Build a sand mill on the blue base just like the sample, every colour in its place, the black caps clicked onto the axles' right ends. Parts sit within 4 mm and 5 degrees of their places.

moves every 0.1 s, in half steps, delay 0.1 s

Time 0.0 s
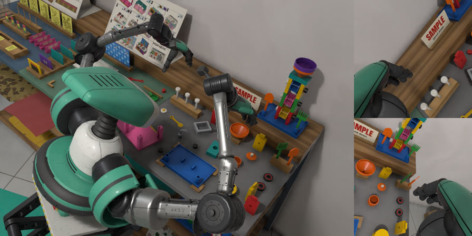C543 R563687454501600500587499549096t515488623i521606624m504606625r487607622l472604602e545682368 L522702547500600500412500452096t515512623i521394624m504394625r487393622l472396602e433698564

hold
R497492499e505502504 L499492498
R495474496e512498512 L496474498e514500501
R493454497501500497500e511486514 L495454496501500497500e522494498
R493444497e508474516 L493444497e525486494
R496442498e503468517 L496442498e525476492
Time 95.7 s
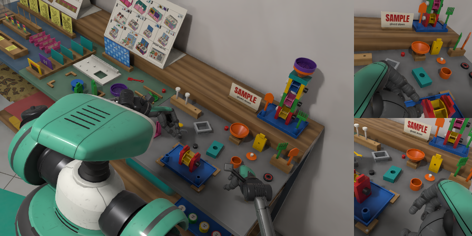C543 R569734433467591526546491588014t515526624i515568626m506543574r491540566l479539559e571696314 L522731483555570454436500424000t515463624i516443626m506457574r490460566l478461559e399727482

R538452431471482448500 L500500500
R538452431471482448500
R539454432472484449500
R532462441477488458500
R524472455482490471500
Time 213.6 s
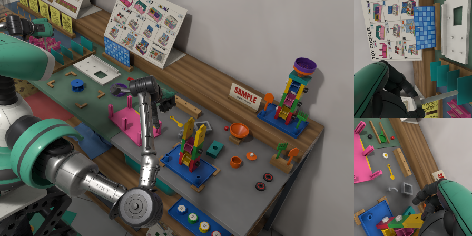C543 R507699470525597494524500597046t515505624i515588626m506544574r490540566l479539559e495690375 L377711598473564571407500464008t515469624i515438625m507455562r490457556l478458550e286683525

R482506525501488497500
R464514552501478495500
R445522575503470493500
R435524586503468493500
R428524590502470492500
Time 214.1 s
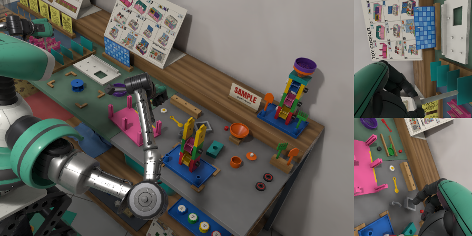C543 R500702482529596500508498600046t515505624i515588626m506544574r490540566l479539559e499693383 L377711598473564571407500464008t515469624i515438625m507455562r490457556l478458550e287683525

R425524589502472492500
R424524588503472493500e515526582
R423526586504472495500e506522580
R423528586504474495500e500522582
R423528586503474493500e496522582
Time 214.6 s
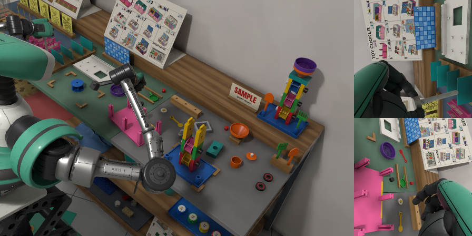C543 R482708505534594509483497598046t515505624i515588626m506544574r490540566l479539559e504701409 L377711598473564571407500464008t515469624i515438625m507455562r490457556l478458550e287683525

R423530586503474493500
R422530584504476495500
R421530583504476495500
R421532583504476495500
R423534582502478496500
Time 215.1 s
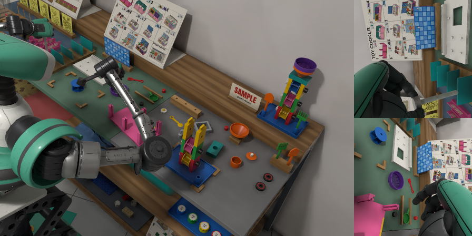C543 R462715527536591518461497592046t515505624i515588626m506544574r490540566l479539559e501706434 L377711598473564571407500464008t515469624i515438625m507455562r490457556l478458550e287683525

R424534583502478496500
R423536582504478495500
R423538582504478495500e463508555
R424540579502478496500
R425540578502480496500
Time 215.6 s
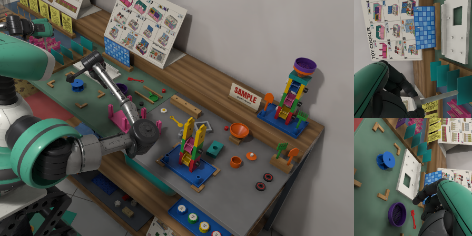C543 R443724548536590526444498583046t515505624i515588626m506544574r490540566l479539559e490708454 L377711598473564571407500464008t515469624i515438625m507455562r490457555l478458550e287683525

R425544578503480498500
R425546578505480497500
R425548578505482497500
R424550576502482496500e442504544
R427552572502482496500e446482542
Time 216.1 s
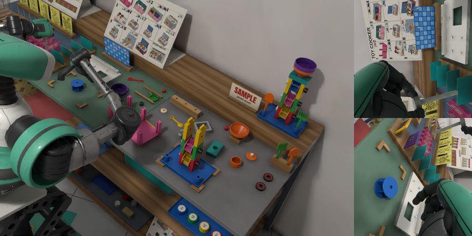C543 R423735568534588534431499572046t515505624i515588626m506544574r490540566l479539559e474710470 L377711598473564571407500464008t515469624i515438625m507455562r490457556l478458550e287683525

R431552567503484498500e448466538
R444544557504488500500e455464530
R458536542503492501500e463480520
R478522525e485496509
R492510510501498502500
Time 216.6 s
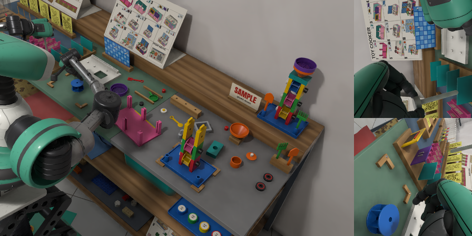C543 R409746583532587538423501564046t515505624i515588626m506544574r490540566l479539559e458703480 L377711598473564571407500464008t515469624i515438625m507455562r490457556l478458550e287683525

R501502502
hold
R500504500 L495502499
R501520502
R508534505502502499500
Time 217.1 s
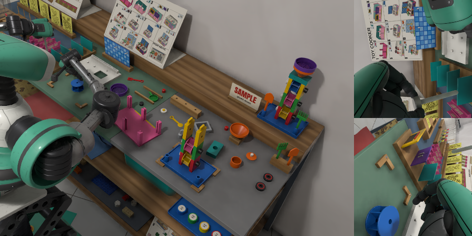C543 R409747583531587539422500563046t515505624i515588626m506544574r490540566l479539559e457704481 L377711598473564572407500464008t515469624i515438625m507455562r490457556l478458550e287683525

R507544503
R503544501
R498536501
R497526499
R497516499
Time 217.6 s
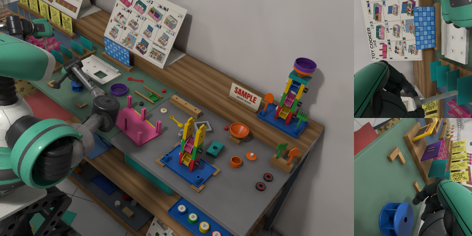C543 R410756584532586539423500564046t515505624i515588626m506544574r490540566l479539559e457708480 L377711598473564571407500464008t515469624i515438625m507455562r490457556l478458550e286683525

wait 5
R496502500
hold
hold
hold
R496504500t500506500i500496500
hold
Rt500506500i500496500
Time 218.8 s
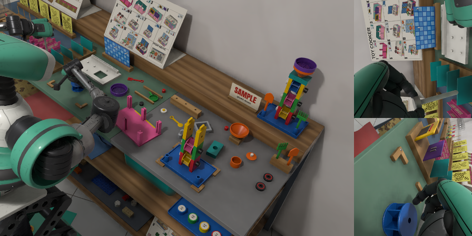C543 R410757584532586539423500564044t515506624i515587626m506544574r490540566l479539559e456709480 L377711598473564571407500464008t515469624i515438625m507455562r490457556l478458550e286683525

Rt500505500i500496500
Ri500496500
Rt500499500i500500499
Rt500503500i500496500m500500499r500500499l500500499
Rt500504500m500500497r500500497l500500497
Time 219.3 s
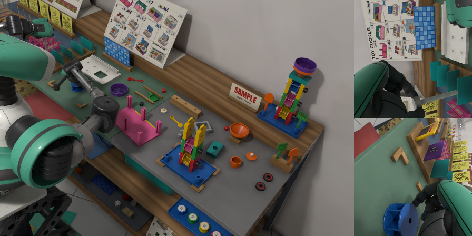C543 R410758584532586539423500564037t515511624i515583625m506544574r490540566l479539559e456709480 L377711598473564571407500464008t515469624i515438625m507455562r490457556l478458550e286683525

Rt500506500i500495500
Rm500500497r500500497l500500498
Ri500495500m500500497r500500497l500501498
Rm500500497
R496498500m500500497r499501498l500501498
R496478500
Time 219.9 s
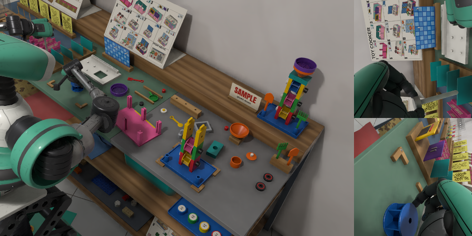C543 R410758584532586539423500564035t515513624i515582626m506544569r491540561l479540555e456709480 L377711598473564571407500464008t515469624i515438625m507455562r490457556l478458550e286683525

R499456498499502503500 L499502498499500498500
R518436487499510517500e549474484 L518502484488496491500
R537424473498522532500e579464469 L541504468474492481500
R557420459495532543500e599470452 L564506455462488472500
R565422449493536551500e603490438 L572508449454486467500
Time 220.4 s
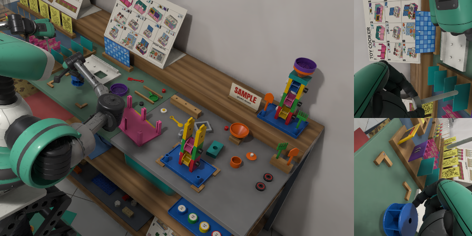C543 R413745581525590537428492569035t515513624i515582626m506544567r490541560l478541554e464704478 L381712595475572565408503461008t515469624i515438625m507455562r490457556l478458550e289685528

R574424444494538555500e600506426 L575506450451486464500
R576428440494538555500e589522418 L573506451449486463500
R576434436493538554500e578528413 L571508450449484463500
R579438434493540554500 L568510450449484463500
R581440433493540554500 L569510451449484463500
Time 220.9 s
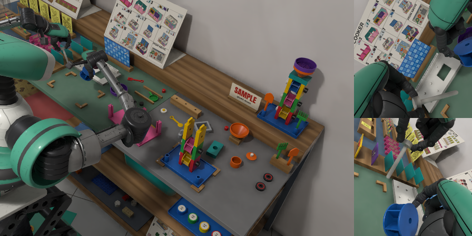C543 R430726566491595529464470588035t515513624i515582626m506544567r490541560l478541554e486705461 L401714581496597526416511446008t515469624i515438625m507455562r490457556l478458550e301695540

R581444433493538554500 L569512451449484463500
R580446431493536554500 L569514451449484463500
R581446430493536554500e544508394 L568514450449486463500
R581446430493538554500e536500394 L569514449451486462500
R580448428494538552500 L569514449452486463500
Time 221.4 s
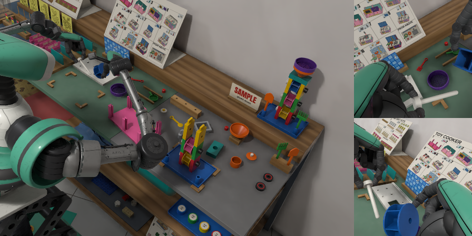C543 R450711549458584533510468594035t515513624i515582626m506544567r490541560l478541554e499709437 L421716566527595482428508431008t515469624i515438625m507455562r490457556l478458550e309703545

R579448429493536551500 L559514455461488470500
R579448429493534551500 L545512466470490478500
R577448430494532548500 L524508481484494489500
R571450432495532545500 L505504492
R557456444495526538500e499476421
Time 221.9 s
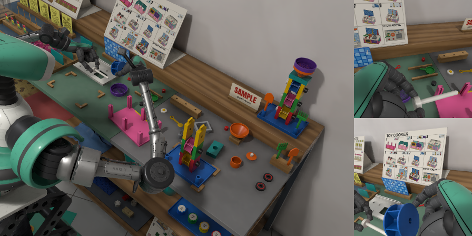C543 R471696531437562547550486586035t515513624i515582626m506544567r490541560l478541554e503708413 L437718555549577459437500423008t515469624i515438625m507455562r490457556l478458550e314710547

R542464458496518528500
R523480479498510515500
R508494493
hold
hold
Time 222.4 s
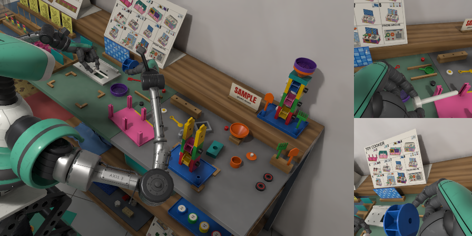C543 R481688522432549555563500578035t515513624i515582626m506544567r490541560l478541554e503704401 L437718555549577459437500423008t515469624i515438625m507455562r490457556l478458550e314710546

hold
hold
L494504501
L491506501
hold
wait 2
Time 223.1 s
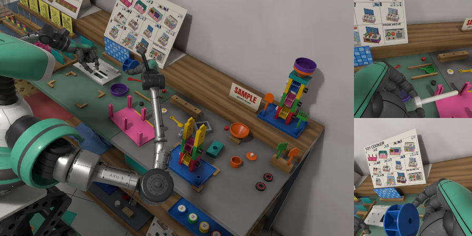C543 R481688522432550555563500578035t515513624i515582626m506544567r490541560l478541554e503704401 L436718555549577459437500423008t515469624i515438625m507455562r490457556l478458550e313709546

hold
B500495500
B500487500
B500478500
B500469500
B501461500
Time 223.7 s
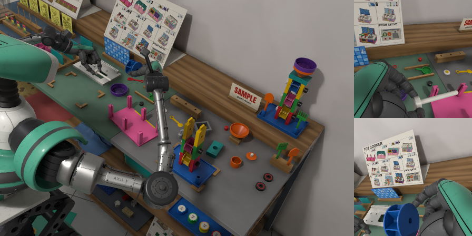C543 R485688519433550555563500578035t515513624i515582626m506544567r490541560l478541554e507704398 L440719552550577459437500423008t515469624i515438625m507455562r490457555l478458550e317709543

B501454500
B500448500
B500442500
B500439499
B501435500
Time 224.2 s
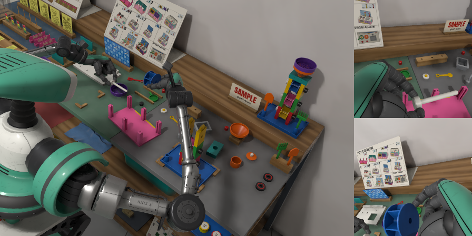C543 R504687500433550555563499578035t515513624i515582626m506544567r490541560l478541554e526704384 L459717533550577460437501423008t515469624i515438625m507455562r490457555l478458550e337710528

L511508507500500500500 B501435501
B501433500
B500434499
B500436500
R497502507 B500441500
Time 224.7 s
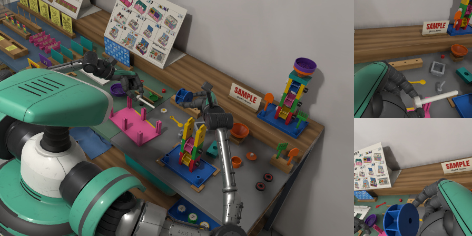C543 R532688480433549555563500578035t515513624i515582626m506544567r490541560l478541554e552704361 L487718513550577460437501423008t515469624i515438625m507455562r490457556l478458550e365710508

B501446500
B501451500
B501458500
B500466500
B500474500
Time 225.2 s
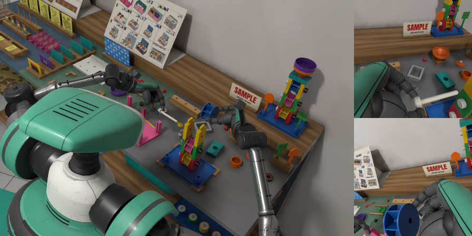C543 R553688463432549555563500578035t515513624i515582626m506544567r490541560l478541554e576704342 L509719497550577460437501423008t515469624i515438625m507455562r490457556l478458550e388710489

B500483500
B500492500
hold
hold
hold
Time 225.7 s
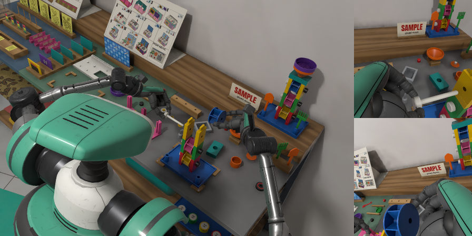C543 R556688461433550555563500578035t515513624i515582626m506544567r490541560l478541554e579704339 L512719494550577460437501423008t515469624i515438625m507455562r490457555l478458550e391710486

hold
hold
hold
hold
R502516492
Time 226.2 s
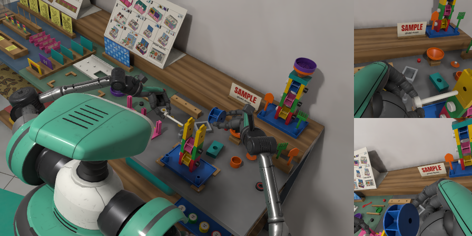C543 R556688461433550555563500578035t515513624i515582626m506544567r490541560l478541554e579704339 L512719494550577460437501423008t515469624i515438625m507455562r490457556l478458550e391710486

R507534484500502500500
R504540488
R498536497500502500500
R494522501
hold
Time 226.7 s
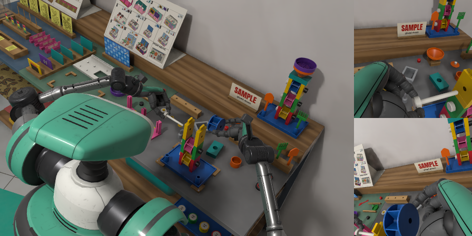C543 R557696459433550555564500577035t515513624i515582626m506544567r490541560l478541554e578705335 L512719494550577460437501423008t515469624i515438625m507455562r490457556l478458550e391710486

R500500500
hold
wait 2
R500498500
R502498499
hold
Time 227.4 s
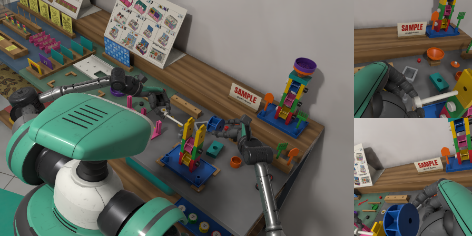C543 R557696460433550555564500577035t515513624i515582626m506544567r490541560l478541554e578705334 L512719494550577460437501423008t515469624i515438625m507455562r490457556l478458550e391710486

R502498499
hold
hold
L505500497
L510500497499502498500
L513500494
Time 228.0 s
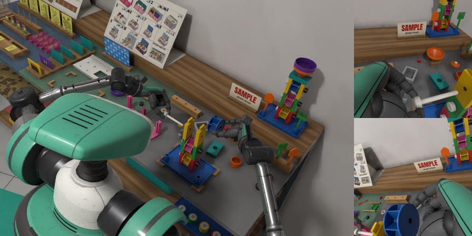C543 R557696460433550556564500577035t515513624i515582626m506544567r490541560l478541554e578705334 L512719494550577460437501423008t515469624i515438625m507455562r490457555l478458550e392711486

L511500496499502498500
L507498496499502498500
hold
hold
hold
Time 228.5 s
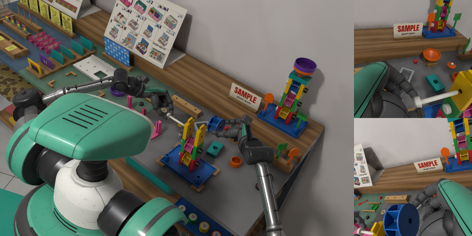C543 R557696460433550556564500577035t515513624i515582626m506544567r490541560l478541554e578705334 L514719493550575458435501424008t515469624i515438625m507455562r490457556l478458550e394712487

hold
L502500499
L503498498
L503498498
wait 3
L502498499
L505498497
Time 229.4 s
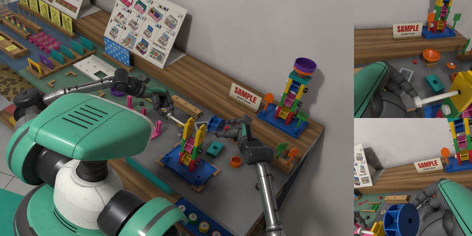C543 R557696460433550555564500577035t515513624i515582626m506544567r490541560l478541554e578705334 L515719493550575458435501424008t515469624i515438625m507455562r490457555l478458550e394712487

L506500494501500502500
L506500494
L506498494
L506498494
L504500495
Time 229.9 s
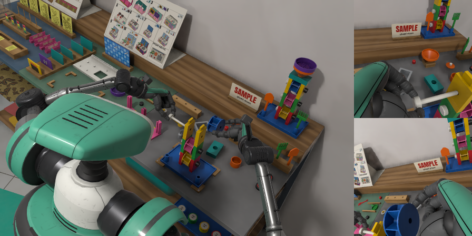C543 R557696460433550556564500577035t515513624i515582626m506544567r490541560l478541554e578705334 L516719492550576458435501424008t515469624i515438625m507455562r490457555l478458550e397713487

L504500495
hold
L503498498
hold
hold
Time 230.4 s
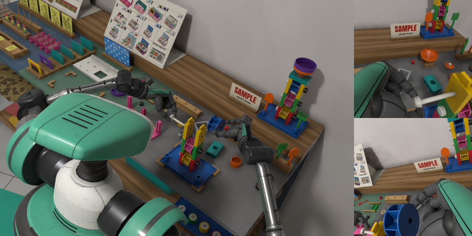C543 R557696460433550556564500577035t515513624i515582626m506544567r490541560l478541554e578705334 L517719491550576458435501424008t515469624i515438625m507455562r490457555l478458550e397713488

R483498515504500502500
R464498529507498508500
R449500540509498511500 L498500501
R447502544510498513500
R454504540509498511500
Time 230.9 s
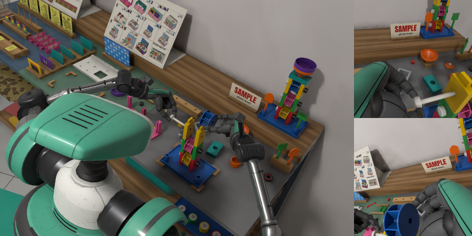C543 R549696466430543557563500578035t515513624i515582626m506544567r490541560l478541554e578708339 L517719491550576458435501424008t515469624i515438625m507455562r490457556l478458550e397713488

R462508530507498508500
R478514518
R488518507
R497512502
hold
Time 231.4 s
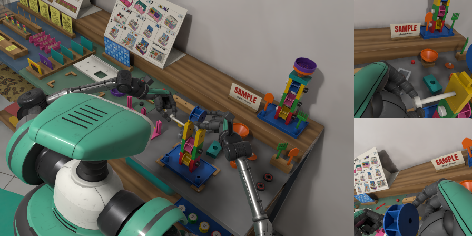C543 R542699471427538558562500578035t515513624i515582626m506544567r490541560l478541554e578713346 L517719491550576458435501424008t515469624i515438625m507455562r490457556l478458550e397713488

hold
R500506500
R500510500
R498512501
R497512499e500496496
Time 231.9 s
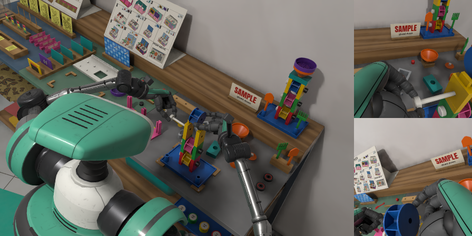C543 R542701472428538558562500578035t515513624i515582626m506544567r490541560l478541554e578713346 L517719491550576458435501424008t515469624i515438625m507455562r490457556l478458550e397713488

R497510499
R500506500
R500508500
R500508500
hold
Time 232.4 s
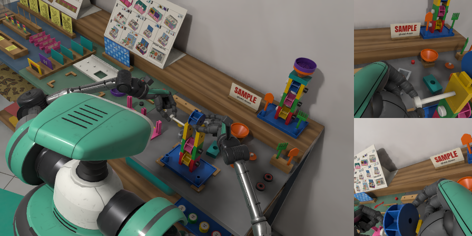C543 R542703472428538558562500578035t515513624i515582626m506544567r490541560l478541554e578713345 L517719491550576458435501424008t515469624i515438625m507455562r490457556l478458550e397713488

hold
hold
R499510498
R501522497
R501534497
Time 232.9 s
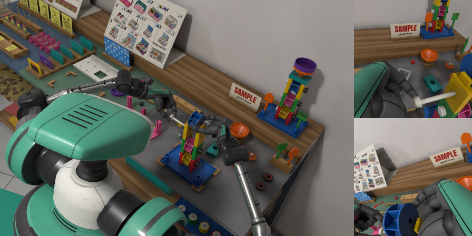C543 R542705472428538558562500578035t515513624i515582626m506544567r490541560l478541554e577714345 L517719491550576458435501424008t515469624i515438625m507455562r490457556l478458550e397713488

R499538498
R499540498 Lt502489497
R500540500
R500536500
R499530498
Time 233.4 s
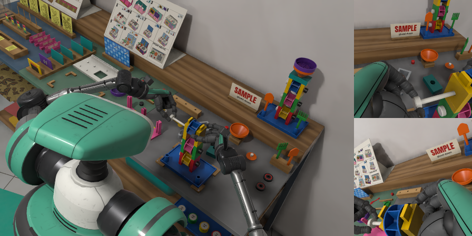C543 R542715471428538558562500578035t515513624i515582626m506544567r490541560l478541554e576717343 L517719491550576458435501424008t516470624i515438625m507455562r490457556l478458550e397713488

R499518498
hold
hold
hold
R500498500501502502500 L502500499
R501498502502502503500 L504500495
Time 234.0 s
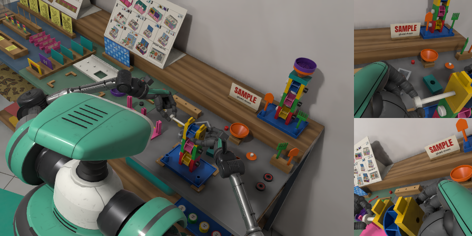C543 R542718471428538558562500578035t515513624i515582626m506544567r490541560l478541554e576718342 L517719491550576458435501424008t516470624i515438625m507455562r490457556l478458550e397713488

R500500500502502503500 L506498494
L506498494
R500500500 L507498496
L506500494
L506500494
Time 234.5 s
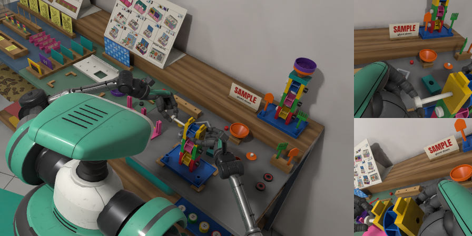C543 R542718472428536559563500577035t515513624i515582626m506544567r490541560l478541554e575719342 L519718490550576458435501424008t516470624i515438625m507455562r490457556l478458550e399714488

L506500494
L506498494
L508498493
L508500493
L509500495
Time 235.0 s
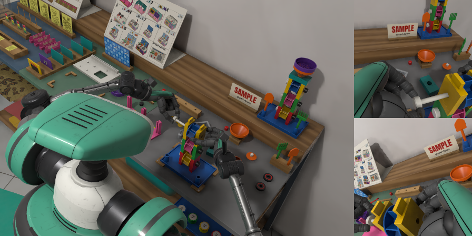C543 R542718472428536559563500577035t515513624i515582626m506544567r490541560l478541554e575719342 L520718489550576458435501424008t516470624i515438625m507455562r490457556l478458550e401714488

L508498493
L509498492
L509500492
L509500492
L508500493
